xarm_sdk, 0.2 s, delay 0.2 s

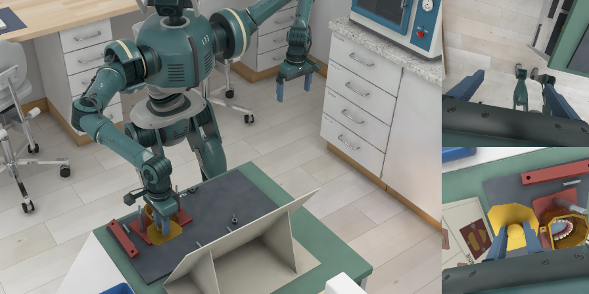R 567 -384 122, 0 -1 -100, -100 -2 0, 29. L 371 254 237, 0 0 -100, 0 -100 0, 110. Base. Camera 1635 -905 1297, -66 45 -61, 57 82 -1
right.set_servo_cartesian([567.4, -383.9, 122.2, -179.9, -0.6, -88.7])
right.set_gripper_position(226)
left.set_servo_cartesian([370.7, 253.7, 236.5, 180.0, 0.0, 0.1])
left.set_gripper_position(850)
base.move(0.0, 0.0, 0.0)

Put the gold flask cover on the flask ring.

right.set_servo_cartesian([497.1, -350.6, 171.1, -180.5, -0.5, -86.3])
right.set_gripper_position(0)
left.set_servo_cartesian([370.3, 253.8, 236.6, 180.0, 0.0, 0.1])
base.move(0.0, -0.2, 0.0)
